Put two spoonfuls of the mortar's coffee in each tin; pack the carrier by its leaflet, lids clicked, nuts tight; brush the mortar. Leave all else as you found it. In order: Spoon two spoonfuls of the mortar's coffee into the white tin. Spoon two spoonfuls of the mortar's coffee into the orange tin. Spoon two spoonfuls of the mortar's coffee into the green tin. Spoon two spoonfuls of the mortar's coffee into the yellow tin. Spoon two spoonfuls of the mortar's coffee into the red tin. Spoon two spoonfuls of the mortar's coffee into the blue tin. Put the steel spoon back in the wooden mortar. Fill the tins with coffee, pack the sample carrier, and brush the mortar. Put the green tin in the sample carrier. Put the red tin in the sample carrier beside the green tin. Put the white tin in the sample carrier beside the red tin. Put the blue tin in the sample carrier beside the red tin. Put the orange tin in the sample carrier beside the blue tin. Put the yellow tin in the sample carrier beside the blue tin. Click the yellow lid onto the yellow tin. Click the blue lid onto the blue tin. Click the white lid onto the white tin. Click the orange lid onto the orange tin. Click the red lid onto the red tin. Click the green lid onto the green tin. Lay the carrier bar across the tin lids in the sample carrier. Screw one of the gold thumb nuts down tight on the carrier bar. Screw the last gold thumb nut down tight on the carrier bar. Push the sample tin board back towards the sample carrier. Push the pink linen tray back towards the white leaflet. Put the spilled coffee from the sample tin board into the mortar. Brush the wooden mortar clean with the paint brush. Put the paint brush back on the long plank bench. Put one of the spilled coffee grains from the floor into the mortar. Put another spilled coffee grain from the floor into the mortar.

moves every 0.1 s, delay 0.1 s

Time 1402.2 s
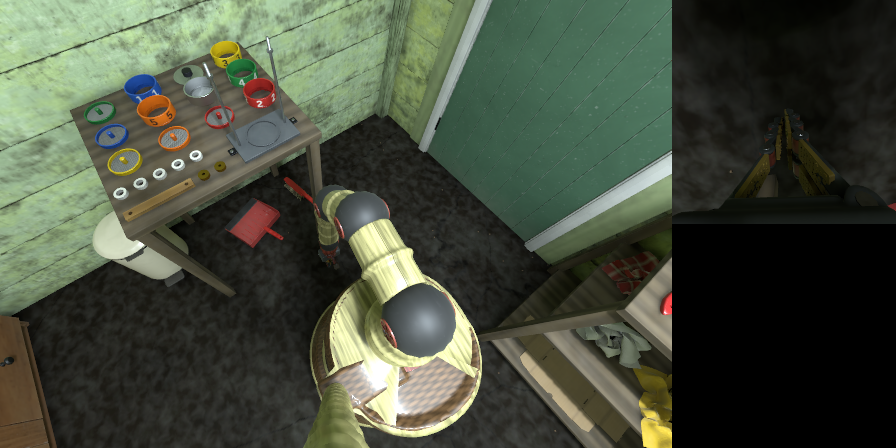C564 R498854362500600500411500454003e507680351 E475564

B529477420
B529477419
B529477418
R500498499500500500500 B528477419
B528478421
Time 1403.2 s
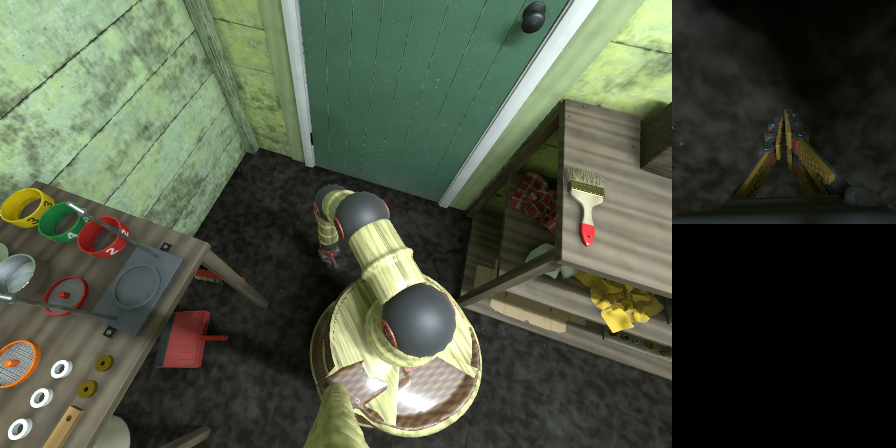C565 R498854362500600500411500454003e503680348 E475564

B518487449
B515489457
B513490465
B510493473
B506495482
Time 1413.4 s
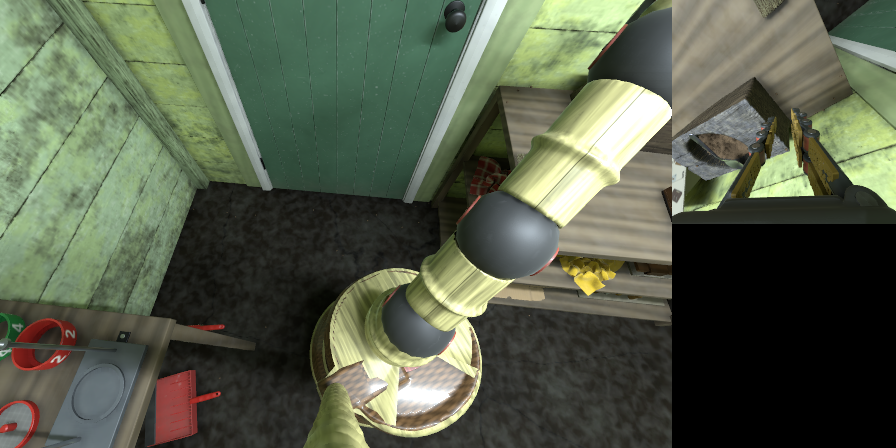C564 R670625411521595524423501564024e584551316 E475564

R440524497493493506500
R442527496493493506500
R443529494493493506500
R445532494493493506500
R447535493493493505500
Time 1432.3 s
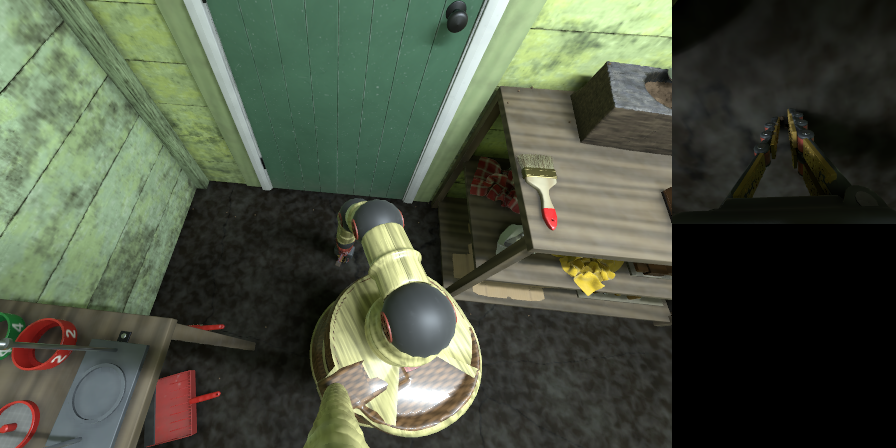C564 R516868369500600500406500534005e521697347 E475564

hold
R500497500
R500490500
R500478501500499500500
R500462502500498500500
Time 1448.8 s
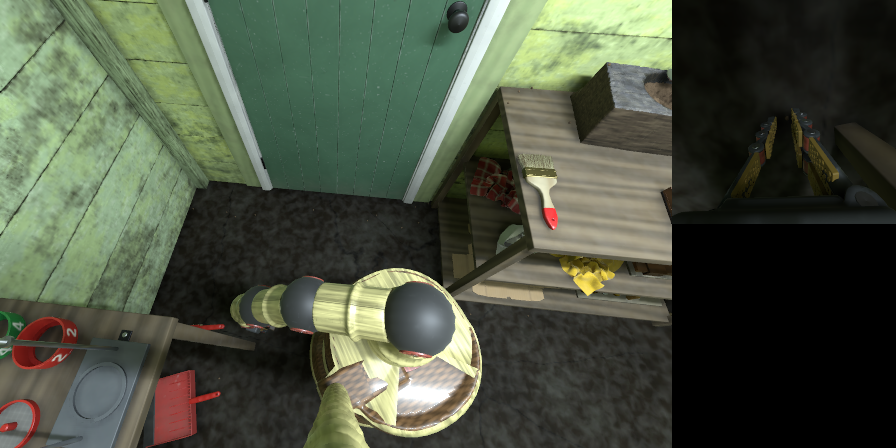C564 R420868289501600500472500404024e456700281 E475564

hold
R499502500500500500490
R500502500500500500490
R500502500500500501490
hold
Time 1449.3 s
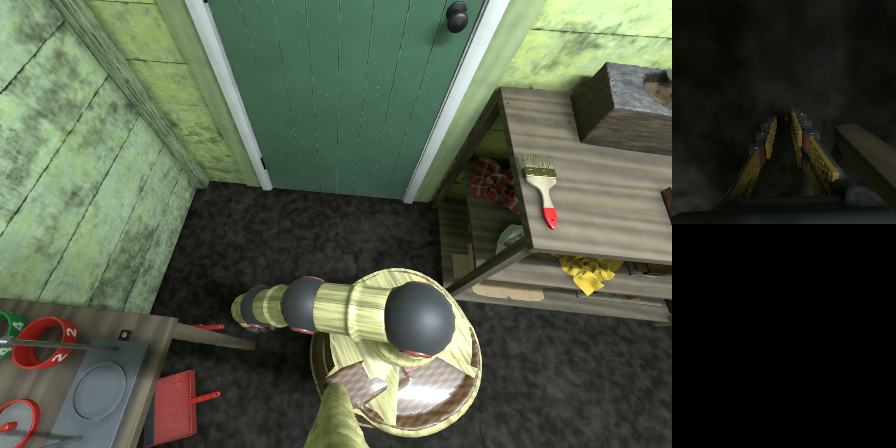C564 R420868289501600500472500404024e455700282 E475564

hold
R500502499500500500490
R501501500500500500493
hold
hold
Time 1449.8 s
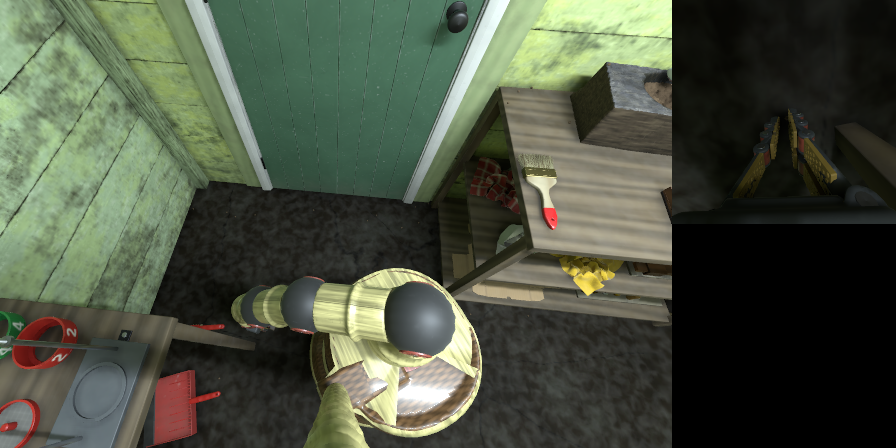C564 R420868289500600500472500404014e456700282 E475564

R501501500500500500494
hold
R500498500
hold
hold
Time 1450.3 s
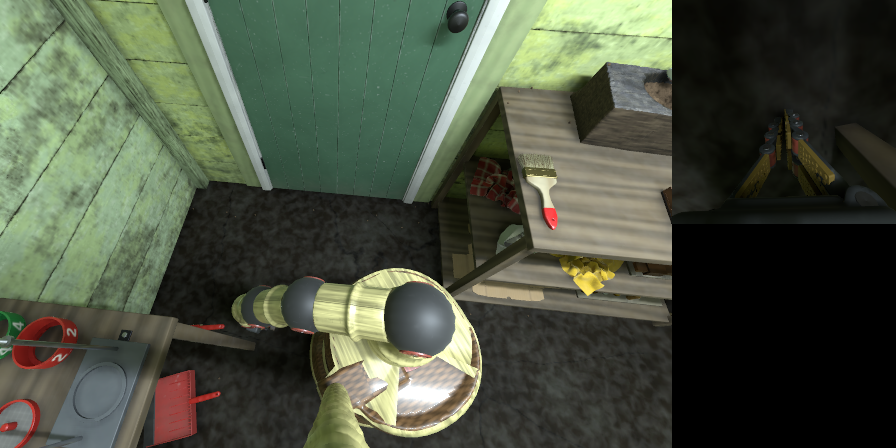C564 R420868289500600500472500404002e456701281 E475564

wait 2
R500497500
R501491500
R501483501
R502472506
R505466515500502500500
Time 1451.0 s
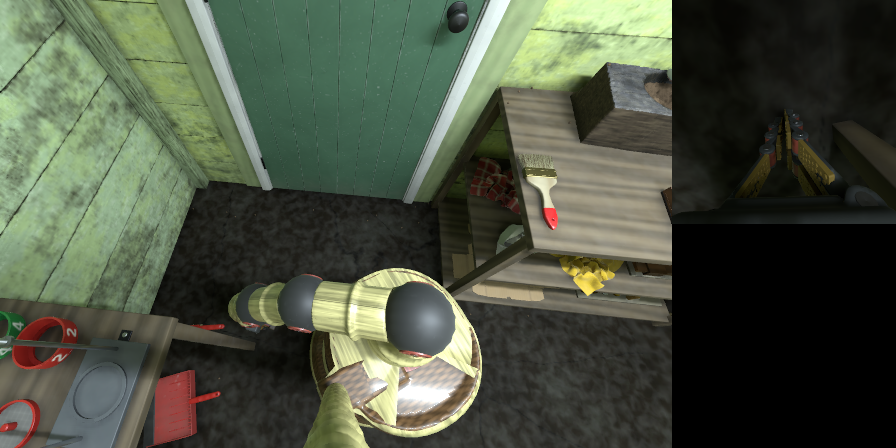C564 R420863290500600500472500404002e454696282 E475564

R511475534500507500500
R518490552500511500500
R525499559500513499500
R527499559500513499500
R530499557500513500500
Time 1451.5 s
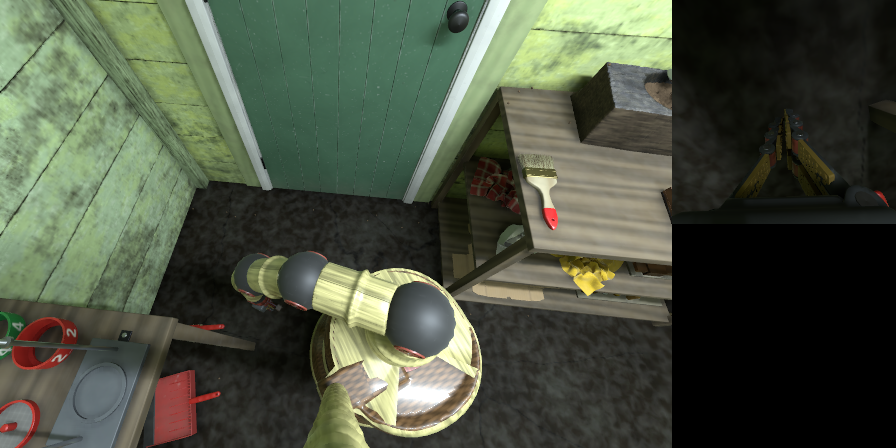C564 R431856316500600499454499411002e456685304 E475564

R533498556501513500500
R537498554501514500500
R539499552501514499500
R542499549501514499500
R544499548501514500500
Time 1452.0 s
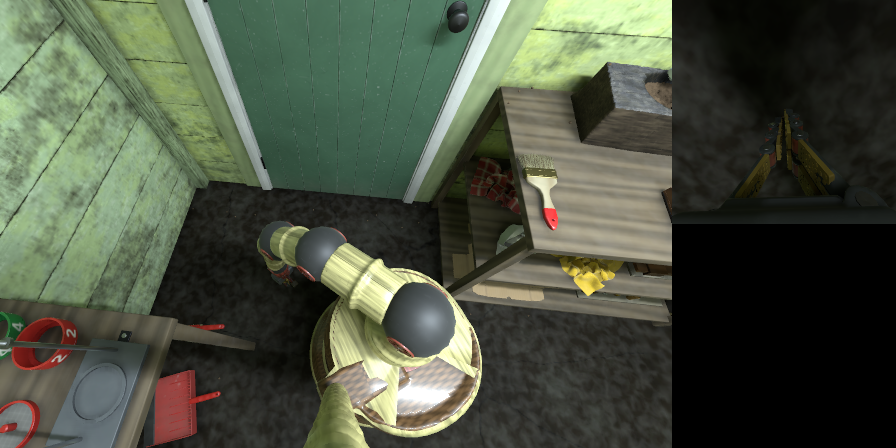C564 R450856344500600499433499426002e470685326 E475564

R547499545501515500500
R550499542501515499500
R552498539500515499500
R554498537500515499500
R556499533501514499500
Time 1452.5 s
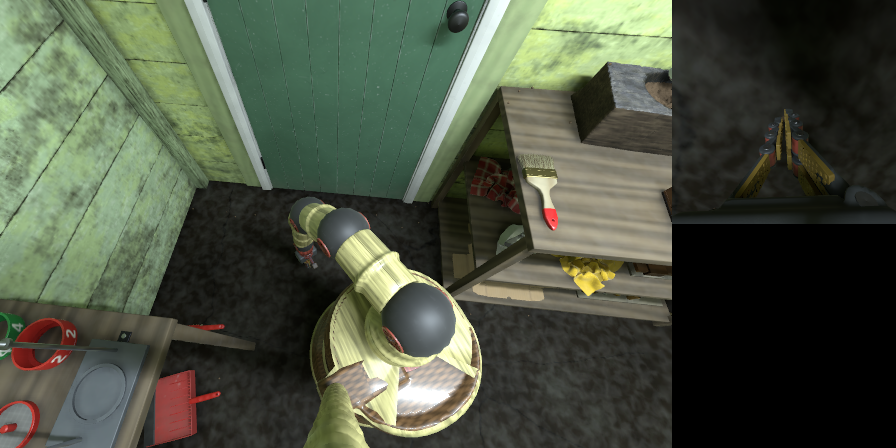C564 R477856366499600499415499447002e491685344 E475564

R557499530501514499500
R559499527501515500500
R560499524501515500500
R562499520500515499500
R563498518500515499500
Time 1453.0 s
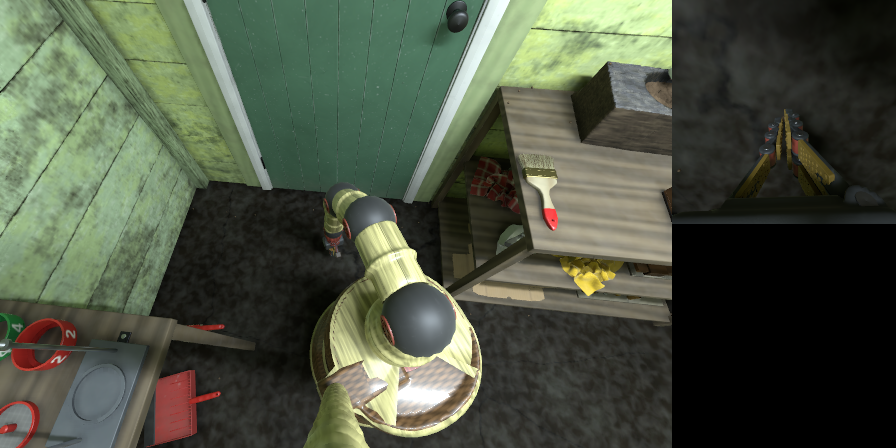C564 R505856378499600500405499469002e510685353 E475564

R564499514501514499500
R564499510501514499500
R564499506500515499500
R564499503500515499500
R560499499500514499500
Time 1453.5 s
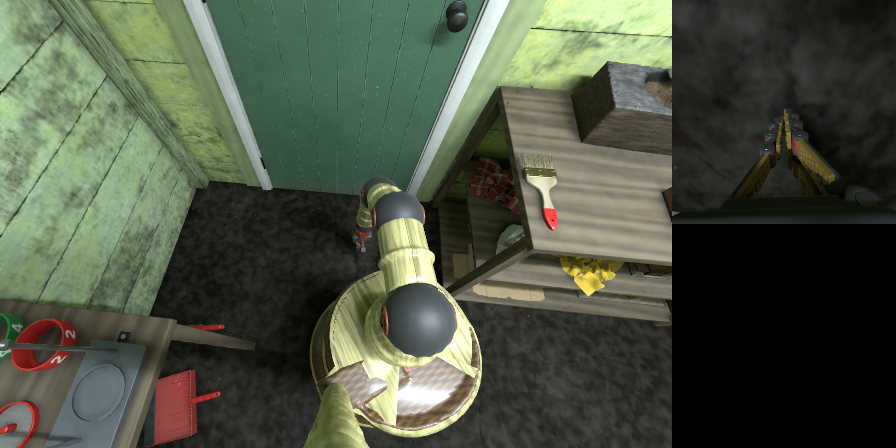C564 R543856384499600500400499499002e542685358 E475564

R552498497500512499500
R537498497500508499500
R522499498500505499500
R510499499
hold
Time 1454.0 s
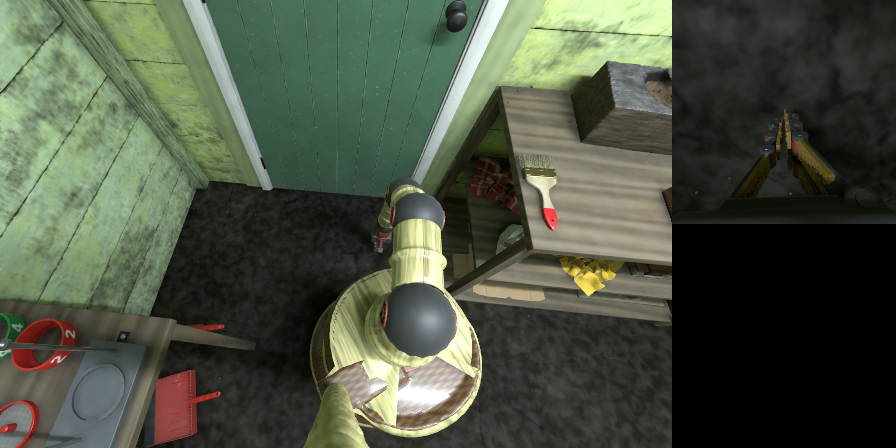C564 R560856383499600500401499513002e555685357 E475564

hold
hold
B501500500
B505499500
B512496500
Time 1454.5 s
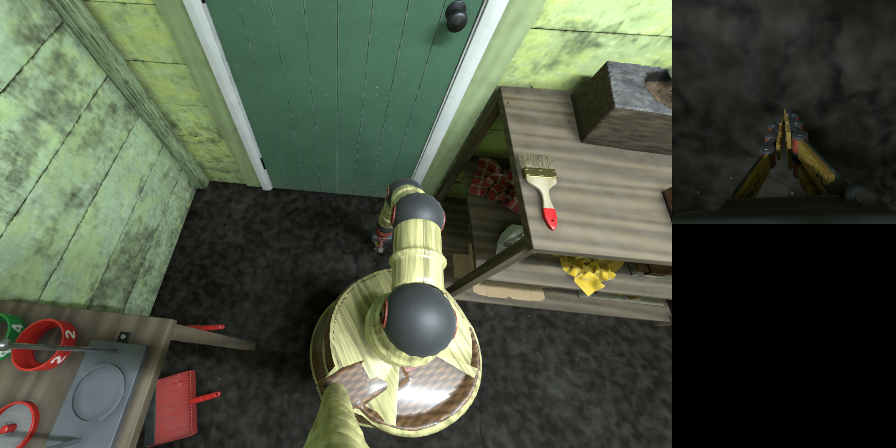C564 R560856383499600500401500513002e555685357 E475564

B519494500
B526492500
B532491500
B537490500
B540488500
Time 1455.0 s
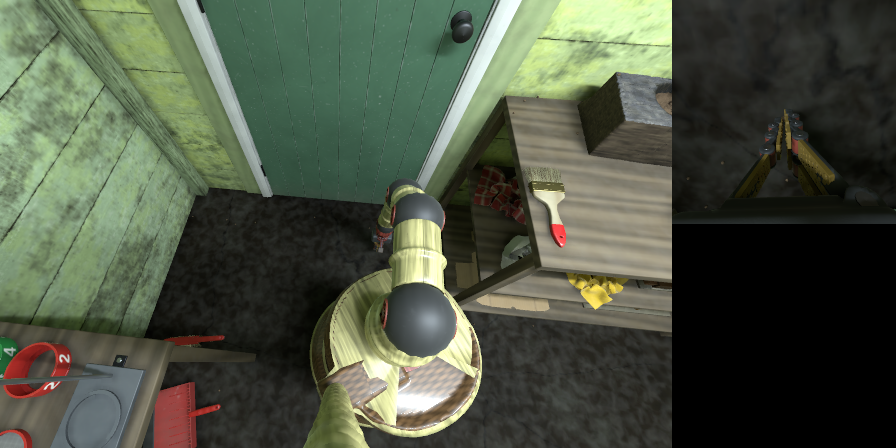C564 R560856383500600500401500513002e555686358 E475564

B543487501
B544487501
B544487500
B542488500
B539489500
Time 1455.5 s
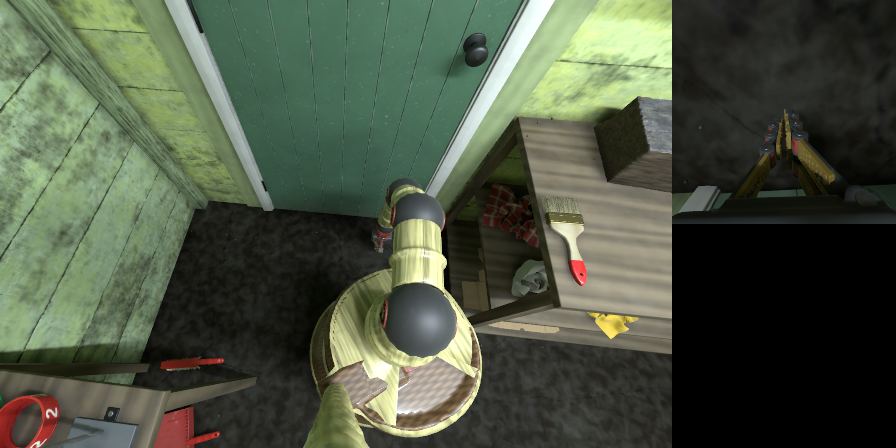C565 R560856382500600500401500513002e555685357 E475564

B534490500
B529491500
B522493500
B515495500
B508498500
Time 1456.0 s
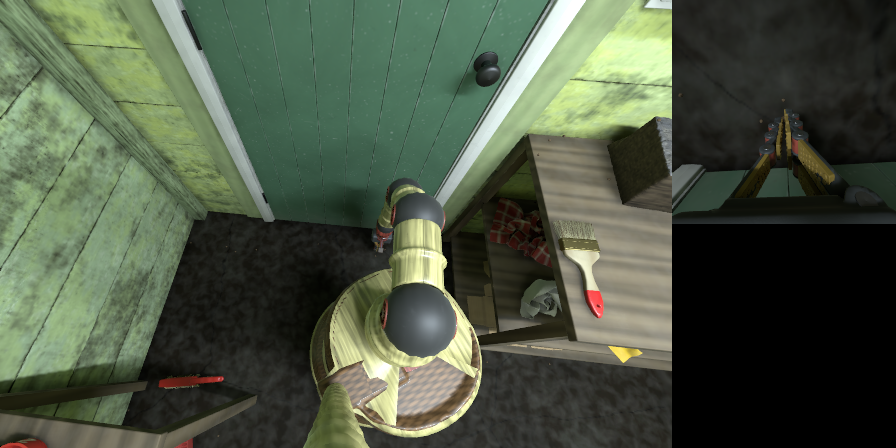C565 R560856382500600499401500513002e555685357 E475564

hold
hold
hold
hold
R500500499
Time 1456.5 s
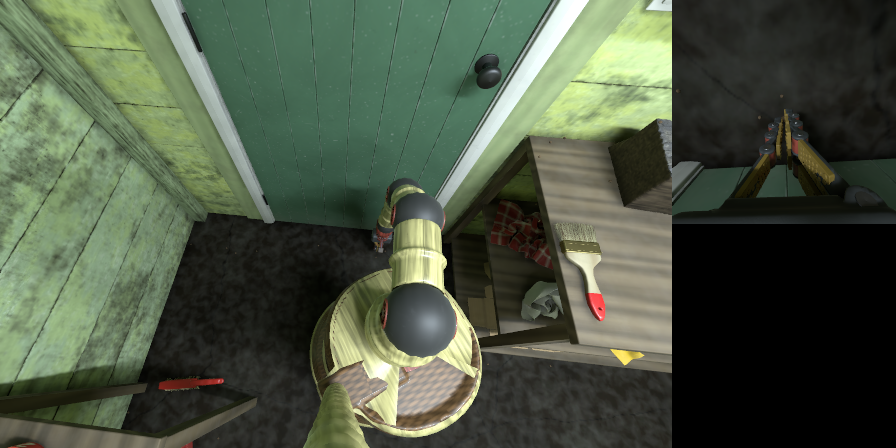C564 R560856383500600500401500513002e555685357 E475564

R498506496
R497513493
R497519491
R497521494
R498518496
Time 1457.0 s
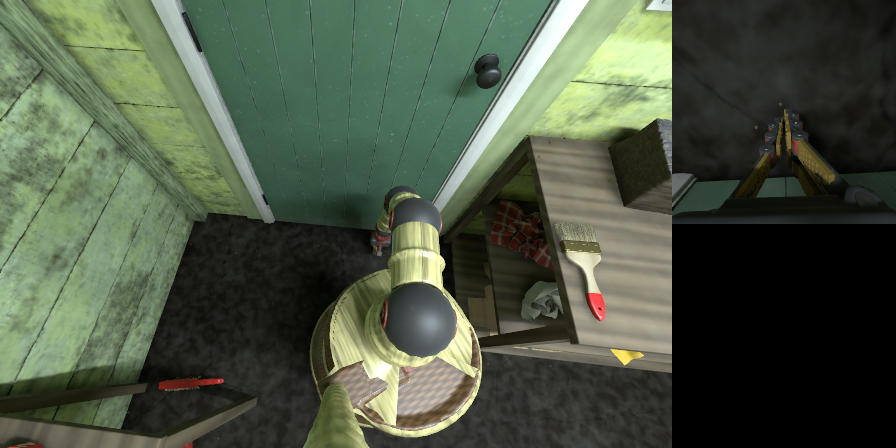C564 R558865380499600499401500513002e554694353 E475564

R499513498
R500505500
hold
R500501501
R500500499
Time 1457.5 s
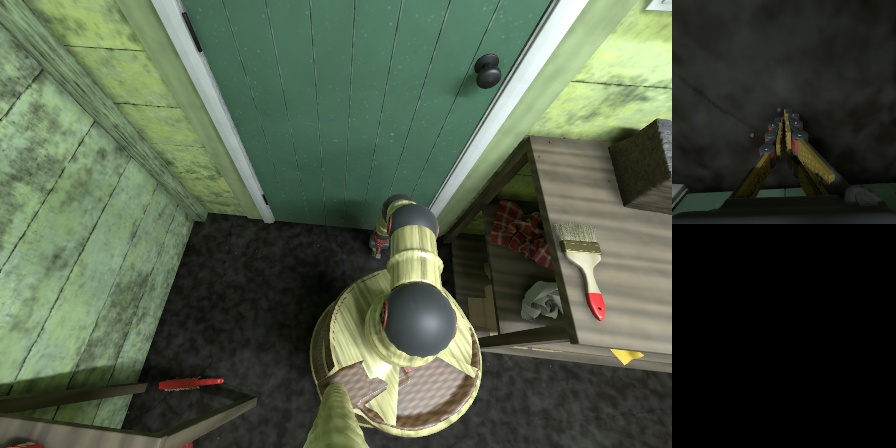C564 R558868379500600499401500513002e554698351 E475564

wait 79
R500498500500500500525
hold
hold
hold
hold
hold
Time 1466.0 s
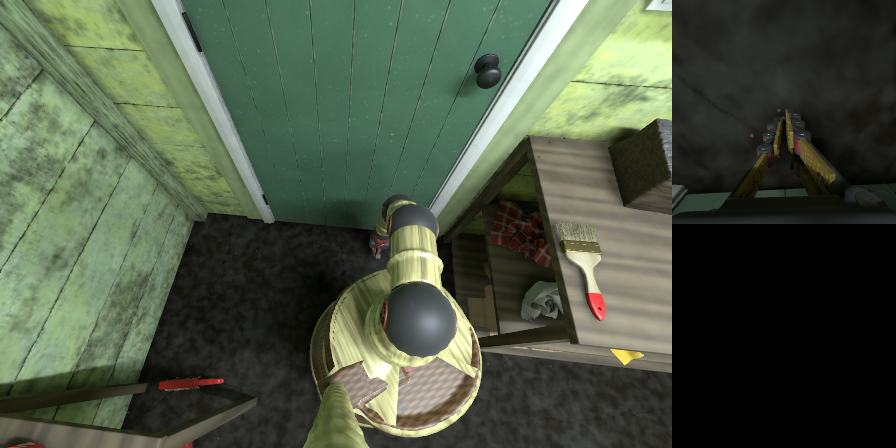C564 R558868379500600500401500513014e554698351 E475564

hold
hold
hold
R500498499
R500496499
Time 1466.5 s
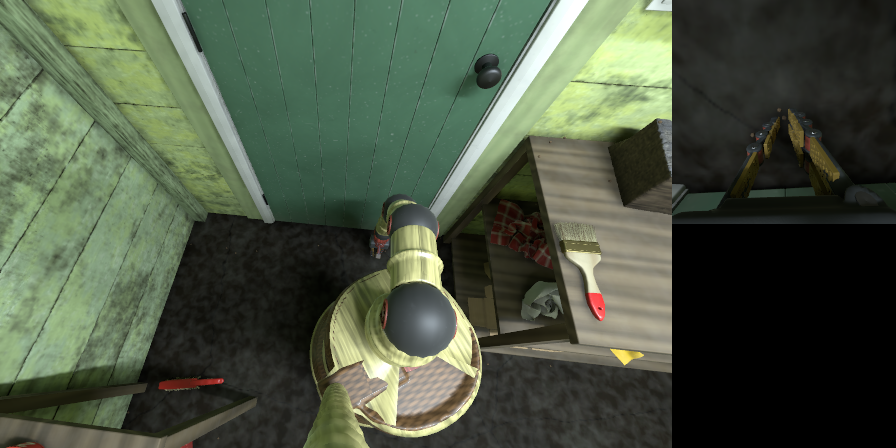C564 R558868379500600500401500513026e554698352 E475564

R500496495
R502497489
R502499489
R501502495
R500503498
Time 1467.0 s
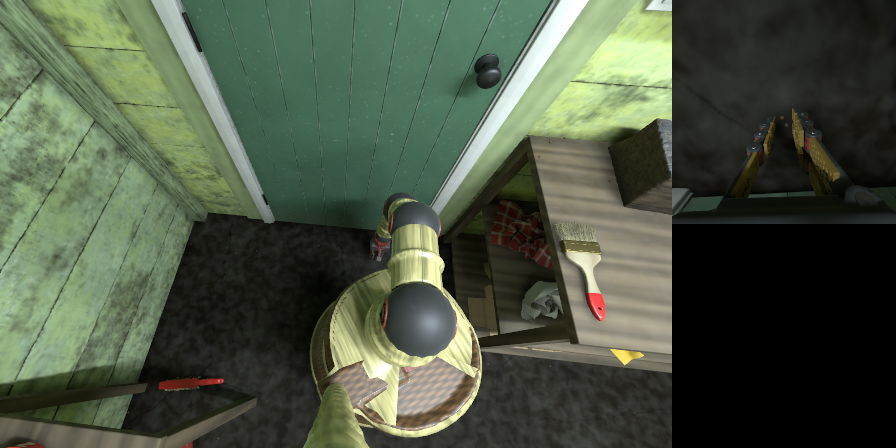C564 R559868376500600500401500513028e555697352 E475564

hold
hold
R500502499500500500490
R500502499500500500490
R500501499500500500490
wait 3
